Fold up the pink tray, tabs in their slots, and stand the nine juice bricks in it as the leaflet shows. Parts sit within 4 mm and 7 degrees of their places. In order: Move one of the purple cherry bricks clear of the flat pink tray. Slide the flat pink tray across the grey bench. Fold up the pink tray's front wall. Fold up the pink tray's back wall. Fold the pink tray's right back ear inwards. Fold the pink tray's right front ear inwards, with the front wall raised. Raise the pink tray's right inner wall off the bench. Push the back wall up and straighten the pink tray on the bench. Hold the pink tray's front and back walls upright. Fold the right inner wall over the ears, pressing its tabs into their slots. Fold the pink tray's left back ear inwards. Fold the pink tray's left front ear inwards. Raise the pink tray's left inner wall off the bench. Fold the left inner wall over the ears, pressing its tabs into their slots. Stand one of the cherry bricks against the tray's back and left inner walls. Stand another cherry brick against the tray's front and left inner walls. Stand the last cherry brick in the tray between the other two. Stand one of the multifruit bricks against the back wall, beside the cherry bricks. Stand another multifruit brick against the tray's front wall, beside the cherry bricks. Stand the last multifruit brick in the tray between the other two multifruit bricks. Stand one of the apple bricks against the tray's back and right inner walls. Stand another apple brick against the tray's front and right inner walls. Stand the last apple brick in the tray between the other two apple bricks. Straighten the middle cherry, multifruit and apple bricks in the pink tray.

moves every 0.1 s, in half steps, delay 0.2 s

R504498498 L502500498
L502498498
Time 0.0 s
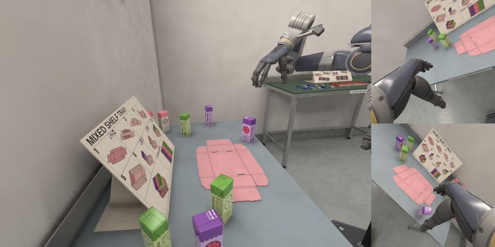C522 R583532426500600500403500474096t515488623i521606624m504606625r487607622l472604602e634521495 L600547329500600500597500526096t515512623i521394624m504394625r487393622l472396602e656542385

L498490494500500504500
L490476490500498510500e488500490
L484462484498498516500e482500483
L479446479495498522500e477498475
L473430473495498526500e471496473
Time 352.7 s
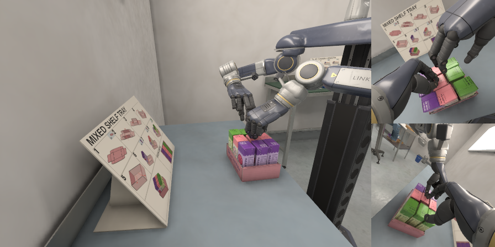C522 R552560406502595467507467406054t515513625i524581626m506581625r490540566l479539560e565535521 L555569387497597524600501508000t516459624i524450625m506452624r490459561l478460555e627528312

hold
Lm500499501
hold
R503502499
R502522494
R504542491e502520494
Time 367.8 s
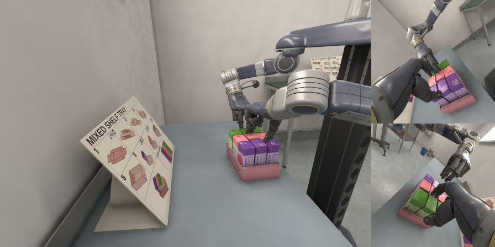C522 R553571408501598479508478403065t515507624i524586625m506587625r490541566l479539560e564535520 L555560376497594533507533406052t515487624i524420626m506420625r490460566l478461559e626542316

R503500488m501497500e488490488
R502498484
R504498484
R503502488
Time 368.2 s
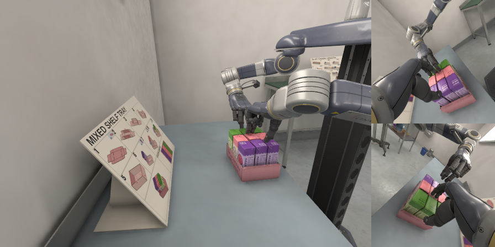C522 R553571407501598479508479403064t515507624i524586625m506586625r490541566l479539560e563534519 L556560376497594533507533406052t515487624i524420626m506420625r490460566l478461559e626542316

R502504494
R503506499m500501501
R502508501m500502501
R501508503m500503501
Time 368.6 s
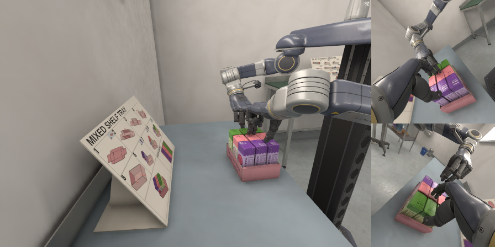C522 R553571404501598479508479403063t515507624i524586625m507583625r490541566l479539560e562533516 L556560376497594533507533406052t515487624i524420626m506420625r490460566l478461559e626542316

R501508507m500504501
R502506510
R502506512
R501504513m499501501
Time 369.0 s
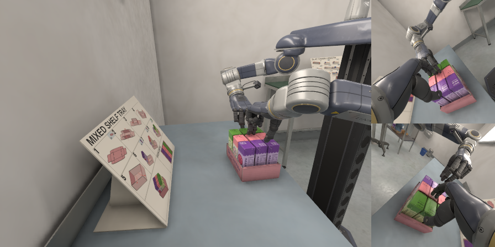C522 R553572405501598478507478403064t515507624i524586625m507585625r490541566l479539560e562534517 L556560376497594533507533406052t515487624i524420626m506420625r490460566l478461559e626542316

R501504513m499499501
Rm499497501
R502504505m500495501
Rm500494501
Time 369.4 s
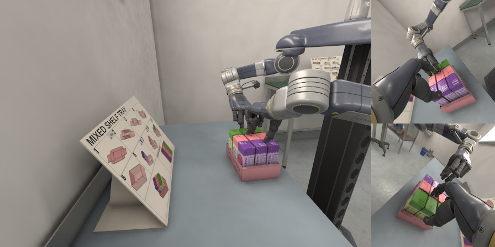C522 R553572407501598478508478403067t515507624i524586625m506591625r490541566l479539560e564535519 L556560376497594533507533406052t515487624i524420626m506420625r490460566l478461559e626542316

Rm500493500
hold
R502502501m500494500
R503498499
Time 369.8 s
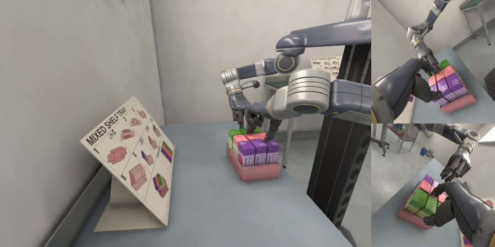C522 R553572408501598478508478403066t515507624i524586625m506589626r490541566l479539560e564535519 L556560376497594533507533406052t515487624i524420626m506420625r490460566l478461559e626542316

R502494496m500496500
R502490496m500497500
R504490491m500501500
R506494485m500503500e486488486
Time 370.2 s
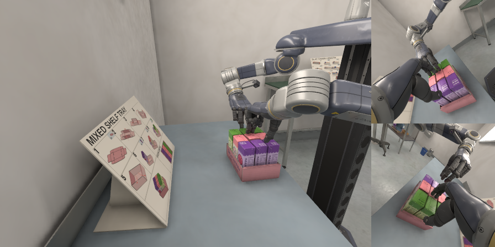C522 R553571407501598479508479403064t515507624i524586625m506585626r490541566l479539560e563534519 L555560376497594533507533406052t515487624i524420626m506420625r490460566l478461559e626542316

R504500486
R501508492
R502512494
R503510499
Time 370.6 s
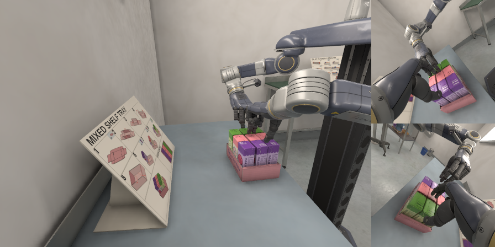C522 R553570405501598479508479402064t515507624i524586625m506585626r490541566l479539560e561532516 L556560376497594533507533406052t515487624i524420626m506420625r490460566l478461559e626542316

R504508502
Rm500501500
R501506503
R501506507
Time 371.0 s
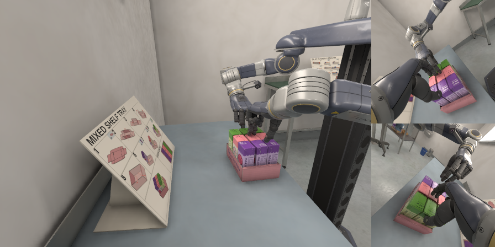C522 R553572404501598478507478403064t515507624i524586625m506586625r490541566l479539560e561534516 L556560376497594533507533406052t515487624i524420626m506420625r490460566l478461559e626542316

R502504512
R501504513m500499501
R500502515
R502502516m500497501
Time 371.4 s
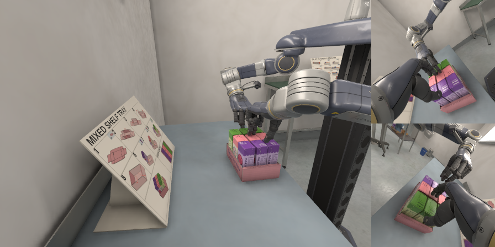C522 R553572405501598478507478403066t515507624i524587625m506589625r490541566l479539560e562534517 L556560376497594533507533406052t515487624i524420626m506420625r490460566l478461559e626542316

R502502512m500496501
R501504507m500495501
Rm500494500
R503504503m500494500
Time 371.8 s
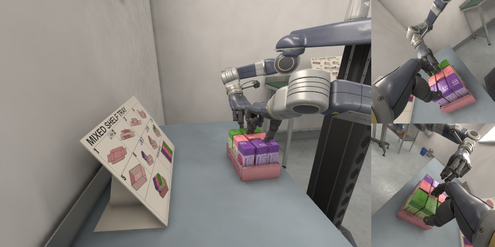C522 R553571407501598478507478403066t515507624i524587625m506590626r490541566l479539560e564535519 L556560376497594533507533406052t515487624i524420626m506420625r490460566l478461559e626542316

Rm500494500
Rm500494500
R504504502
R503504497
